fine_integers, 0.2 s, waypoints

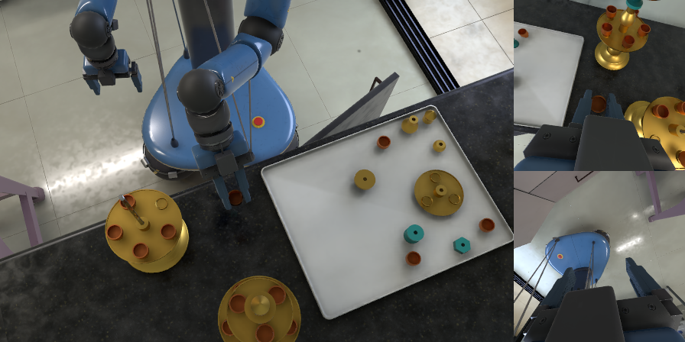R 240 -220 -1, 0 0 -100, 0 -100 0, 94. L 609 58 168, 61 20 -77, 31 -95 0, 29. Base. Camera 910 74 1062, -37 3 -93, 8 100 0
24013,-21986,-68,31408,0,-7,9400,60891,5789,16775,-28180,-4514,-10264,2877,0,0,0

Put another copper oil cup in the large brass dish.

24008,-21951,27,31414,0,-3,9400,60505,605,17876,-28297,-4298,-10288,2315,3,7,0
